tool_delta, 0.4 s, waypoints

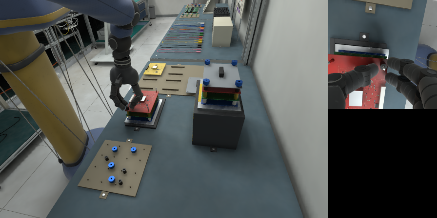R -187 450 611, -9 100 -2, -98 -9 16, 12, tips 0 -18 176, 15 17 178, -15 16 178. Base. Camera 538, -4 62 78, 100 7 0

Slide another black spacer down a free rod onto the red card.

R524506466501501483501t500500500i500500500m500500500 B500500500
